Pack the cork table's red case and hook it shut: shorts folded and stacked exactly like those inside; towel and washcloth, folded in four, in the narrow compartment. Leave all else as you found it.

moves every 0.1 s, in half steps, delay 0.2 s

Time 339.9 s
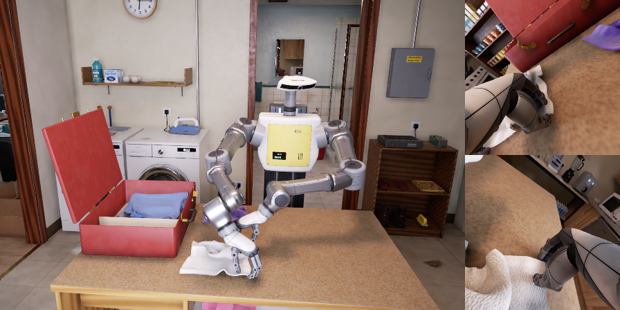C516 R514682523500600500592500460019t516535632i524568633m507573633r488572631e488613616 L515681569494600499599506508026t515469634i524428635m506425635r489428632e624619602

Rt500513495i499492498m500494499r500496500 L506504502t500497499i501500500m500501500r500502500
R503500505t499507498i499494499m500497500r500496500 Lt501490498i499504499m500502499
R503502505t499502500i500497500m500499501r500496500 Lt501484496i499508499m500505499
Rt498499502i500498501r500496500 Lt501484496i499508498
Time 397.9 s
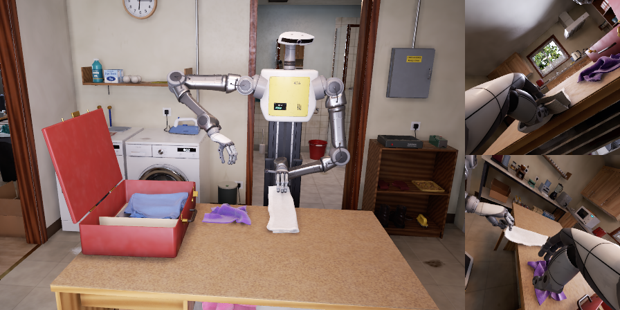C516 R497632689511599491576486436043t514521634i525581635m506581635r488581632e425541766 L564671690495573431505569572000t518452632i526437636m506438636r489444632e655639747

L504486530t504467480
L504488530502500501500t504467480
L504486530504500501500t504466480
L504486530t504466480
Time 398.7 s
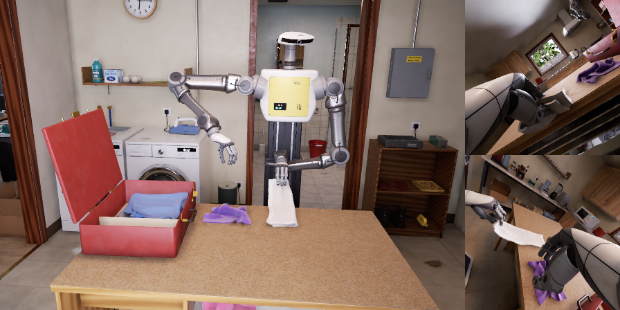C516 R497632689511599491576486436043t514521634i525581635m506581635r488581632e425541766 L565665702496576435505565576000t518452632i526437636m506438636r489445632e656640755

L504486530t504466480
L504486530502500501500t504466480
L504486530502500499500t504466480e501498513
L504490524t504466480e500500508
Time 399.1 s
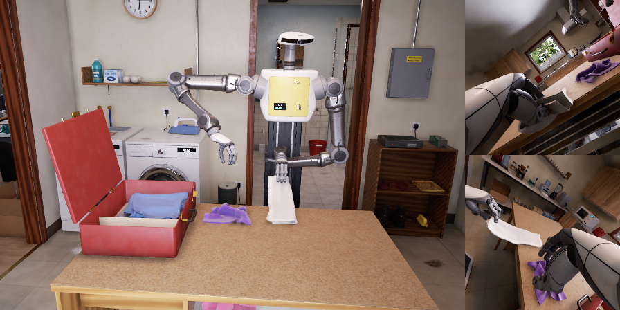C516 R497632689511599491576486436043t514521634i525581635m506581635r488581632e425541766 L566663708496578437505563578000t518452632i526437636m506438636r489445632e656640759

L503494513502500501500t504466480
Lt504466480
Lt504466480
Lt504466480
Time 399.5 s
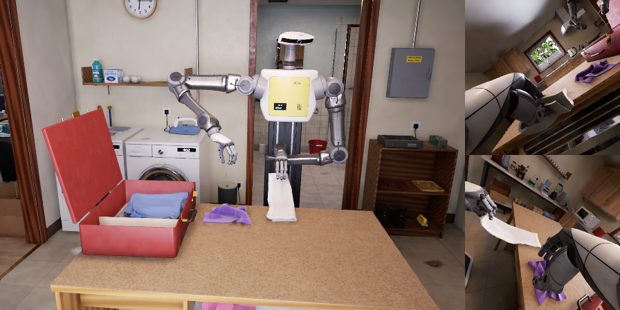C516 R497632689511599491576486436043t514521634i525581635m506581635r488581632e425541766 L566661712496579438505562578000t518452632i526437636m506438636r489445632e657640760

Lt504466480
Lt504466480
L501494498t504466480
L501482488t504466480
L501472480t504466480
L501468475500502500500t504466480
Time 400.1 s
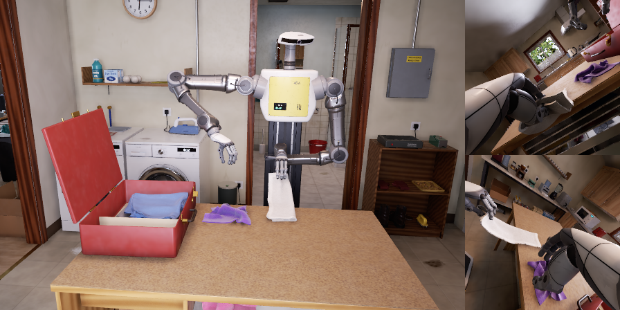C516 R497632689511599491576486436043t514521634i525581635m506581635r488581632e425541766 L566660710496579438505562579000t518452632i526437636m506438636r489445632e657640759

L501468475t504466480
L501468475t504466480
L501468475t504466480
L500468477500502500500t504466480e496500476
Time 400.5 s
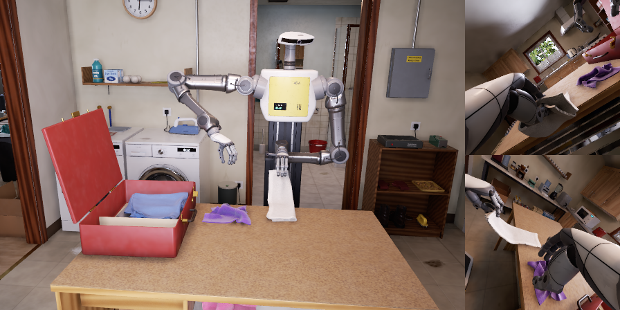C516 R497632689511599491576486436043t514521634i525581635m506581635r488581632e425541766 L566654705495579439506561579000t518452632i526437636m506438636r489445632e657640757

L500468477t504466480
L501470473t504466480
L502474471t504466480
L501476467504502501500t504466480
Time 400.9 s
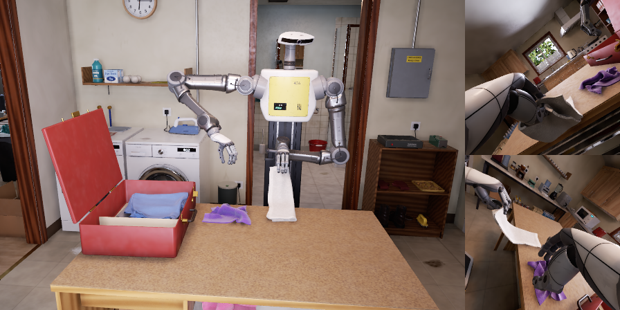C516 R497632689511599491576486436043t514521634i525581635m506581635r488581632e425541766 L565648700495579439507561579000t518452632i526437636m506438636r489445632e656640752

L500478463508502500500t504466480
L499480460508500500500t504466480
L499482460508498500500t504466480i495527488e483500472
L499482458509500498500t504466480
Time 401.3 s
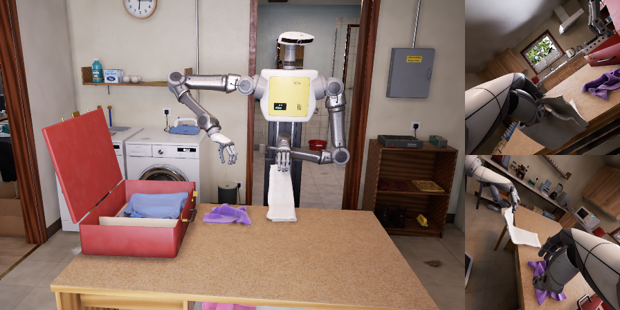C516 R497632689511599491576486436043t514521634i525581635m506581635r488581632e425541766 L565643692494582443508558581000t518452632i526437636m506438636r489445632e654640749

L499482458511500499500t504466480
L499484458511500499500t504465480
L499484458508500500500t504465480
L501488461508500500500t504465480
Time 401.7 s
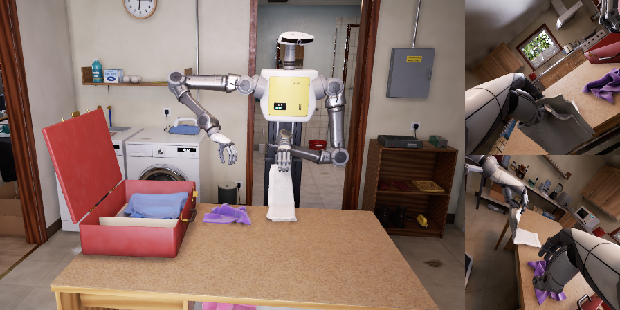C516 R497632689511599491576486436043t514521634i525581635m506581635r488581632e425541766 L564641684495585448508552585000t518453632i525437636m506438636r489445632e652640744

L501492461511498499500t504465479e481498472
L500498463515498498500t504465479e479498469
L500504463517500498500t504465479
L499512465519500499500t504465479m500514493
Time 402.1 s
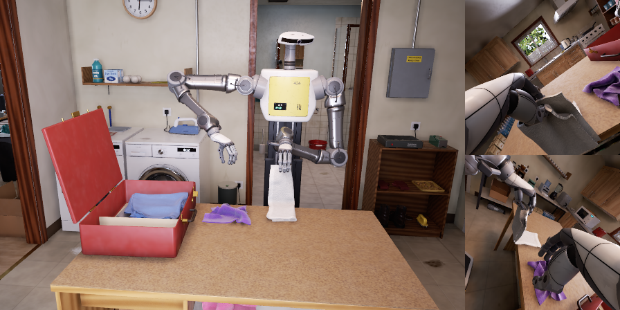C516 R497632689511599491576486436043t514521634i525581635m506581635r488581632e425541766 L564639675496590456508544589000t518453632i525437636m506439636r489445632e647639738

L499514466519500499500t504465479i496527487
L499516466519500499500t504465479
L501516467517500498500t505465479
L501516467517500498500t505465479
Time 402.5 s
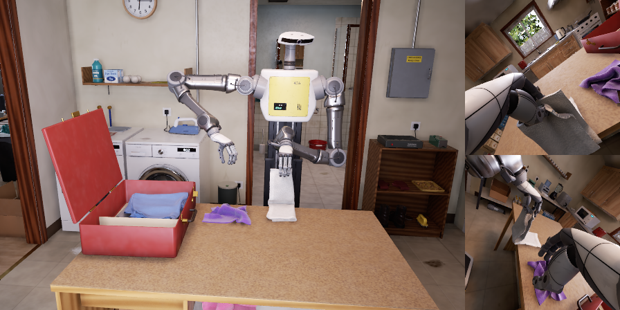C516 R497632689511599491576486436043t514521634i525581635m506581635r488581632e425541766 L563643668497595469509531595000t518453632i525437636m506439636r489445632e643639734

L501518467519500499500t505465479
L498520468519500497500t505465479
L500522471519500497500t505465479e481492470
L499524473519500499500t505465479
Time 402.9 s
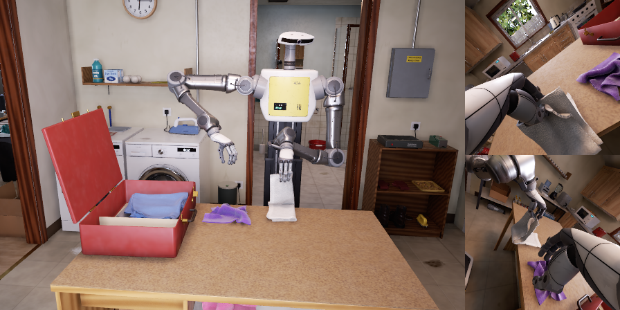C516 R497632689511599491576486436043t514521634i525581635m506581635r488581632e425541766 L563647661498598482509518598000t518453632i525437636m506439636r489445632e639638729

L502526471519498499500t505464479
L502526471519500499500t505464479
L499526473519500499500t505464479e486488467
L499526473519500499500t505464479e496484453
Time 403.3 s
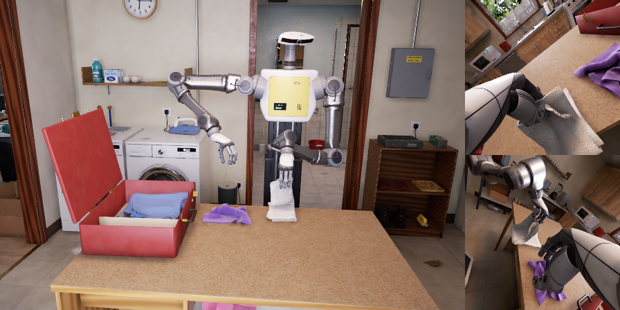C516 R497632689511599491576486436043t514521634i525581635m506581635r488581632e425541766 L563653656499600496509504600000t518453633i525437636m506439636r489445632e636636724

L500528471519500497500t505464479e505478443
L502526471519500497500t505464479e508474440
L501524473517500498500t505464479e510474443
L501524475515500500500t505464479e511474445
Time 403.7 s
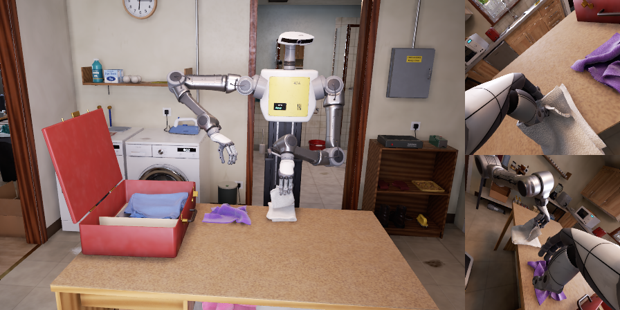C516 R497632689511599491576486436043t514521634i525581635m506581635r488581632e425541766 L562658651501600508509492599000t518454633i525437636m506439636r489445632e636633717

L500524477515500500500t505464479e511472447
L500520477515500500500t505464479e508470448
L502520478513500499500t505464479e505474454
L502522478513500499500t505464479e495480465
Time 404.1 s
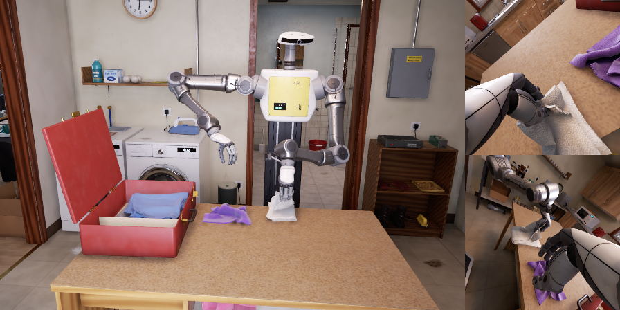C516 R497632689511599491576486436043t514521634i525581635m506581635r488581632e425541766 L562664646502598520509480598000t518454633i525438636m506439635r489445632e639628706

L501522480513500499500t505464479
L500520479515500500500t505464479
L500520479513500499500t505464479
L500520479513500499500t505464479
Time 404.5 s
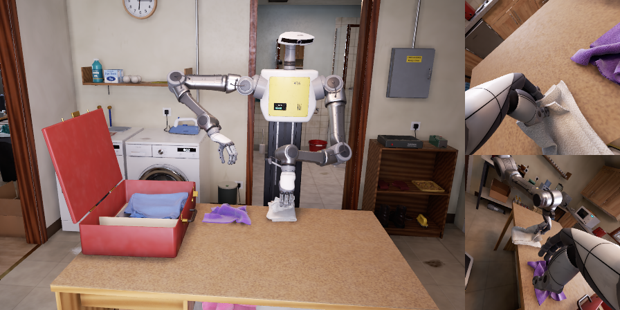C516 R497632689511599491576486436043t514521634i525581635m506581635r488581632e425541766 L562669641503595530509470595000t518454633i525438636m506439635r489445632e637623698

L501520482513500499500t505464479
L502516484508500500500t505463479
L502514486504500499500t505463479
L502512486504500499500t505463479r500501500
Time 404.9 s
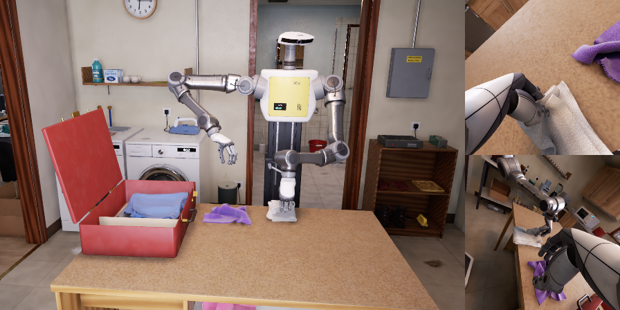C516 R497632689511599491576486436043t514521634i525581635m506581635r488581632e425541766 L561674637504592538509461592000t518454633i525438636m506440635r489445632e634621695

L499512487504500501500t505463478m499514493
L501512488504500501500t505463478
L503510490t505463478
L502504494502500501500t505463479
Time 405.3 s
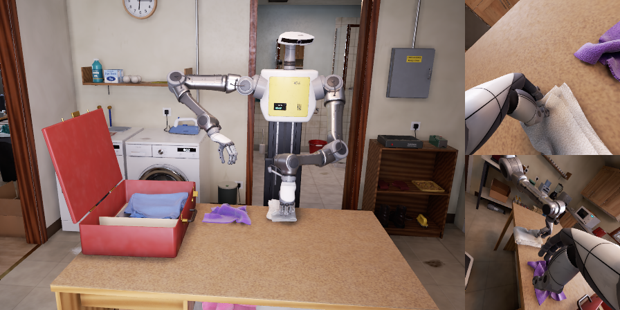C516 R497632689511599491576486436043t514521634i525581635m506581635r488581632e425541766 L561677634504591541509458591000t518454633i525438636m505440635r489446632e631619693

Lt505463479
Lt505463479
Lt505463479
Lt505463479
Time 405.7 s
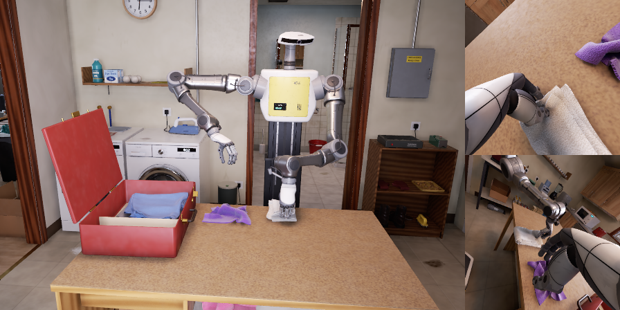C516 R497632689511599491576486436043t514521634i525581635m506581635r488581632e425541766 L561677634503591542509458590000t518454633i525438636m504440635r489446632e631619692

Lt505463479
Lt505463479
Lt505463479
Lt505463479
Lt505463479
Lt505463479
Lt505463479
Lt505463479
Lt505463479
Lt505463479
L501498502t505463479
L499498504t505463479
L496500507501500498500t505463479
L494500507t505463479
L494498507t505463479
L494498507t505463479
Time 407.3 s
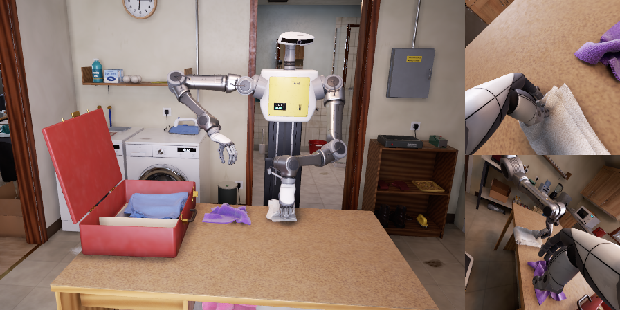C516 R497632689511599491576486436043t514521634i525581635m506581635r488581632e425541766 L560677634504590542509457590000t518454633i525438636m504440635r489446632e630619692

L496498505498500499500t504466481i496525489m501511494r500499500
Lt502481491i498516494m502506497r500496500
Lt499500499i499504498m502499499r500492500
Lt499508501i499499499m501496500r500491500
